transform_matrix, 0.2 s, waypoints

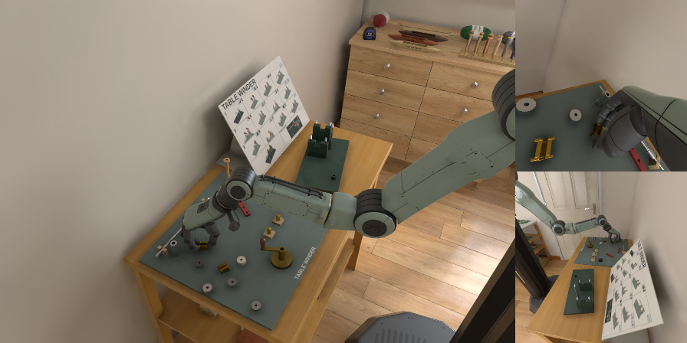R 753 117 32, 0 0 -100, 96 27 0, 19, tips 20 37 148, 31 75 150, 8 75 150, -13 49 75. Base. Camera 332 761 976, 26 -70 -66, -94 -34 -2
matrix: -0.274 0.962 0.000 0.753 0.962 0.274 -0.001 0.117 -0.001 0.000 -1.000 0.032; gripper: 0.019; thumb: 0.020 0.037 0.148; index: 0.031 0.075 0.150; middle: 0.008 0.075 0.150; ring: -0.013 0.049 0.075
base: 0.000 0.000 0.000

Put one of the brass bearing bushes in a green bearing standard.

matrix: -0.261 0.965 0.000 0.749 0.965 0.261 -0.001 0.106 -0.001 0.000 -1.000 0.053; gripper: 0.004; thumb: 0.021 0.052 0.144; index: 0.029 0.066 0.148; middle: 0.007 0.066 0.147; ring: -0.013 0.049 0.072
